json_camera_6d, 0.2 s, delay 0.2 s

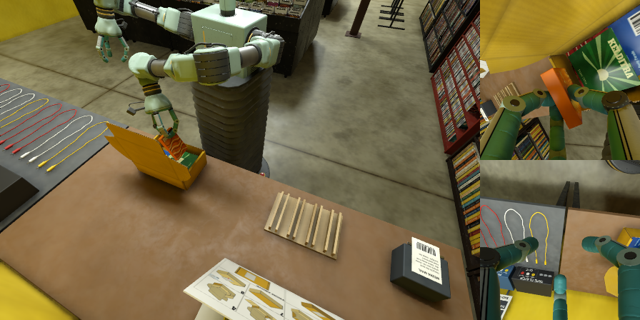R -554 -448 940, -20 75 63, 64 59 -49, 62, tips 0 -39 146, 34 20 147, -33 20 147. L -266 -93 805, 23 91 35, -83 0 56, 9, tips 0 19 146, 5 -8 143, -5 -8 143. Base. Camera 768, 0 -65 -76
{"right": {"position": [-0.554, -0.448, 0.940], "rotation": [0.740, -0.305, 0.599, 0.641, 0.588, -0.493], "gripper": 0.062, "thumb": [0.000, -0.039, 0.146], "index": [0.034, 0.020, 0.147], "middle": [-0.033, 0.020, 0.147]}, "left": {"position": [-0.266, -0.093, 0.805], "rotation": [-0.511, 0.416, -0.752, -0.828, -0.003, 0.561], "gripper": 0.009, "thumb": [0.000, 0.019, 0.146], "index": [0.005, -0.008, 0.143], "middle": [-0.005, -0.008, 0.143]}, "base": [0.000, 0.000, 0.000]}

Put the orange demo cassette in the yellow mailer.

{"right": {"position": [-0.553, -0.448, 0.940], "rotation": [0.740, -0.305, 0.600, 0.642, 0.588, -0.492], "gripper": 0.062, "thumb": [0.000, -0.039, 0.146], "index": [0.034, 0.020, 0.147], "middle": [-0.033, 0.020, 0.147]}, "left": {"position": [-0.289, -0.101, 0.812], "rotation": [-0.520, 0.407, -0.751, -0.821, 0.002, 0.570], "gripper": 0.021, "thumb": [0.000, -0.011, 0.127], "index": [-0.019, 0.011, 0.119], "middle": [0.020, 0.012, 0.119]}, "base": [0.000, 0.000, 0.000]}
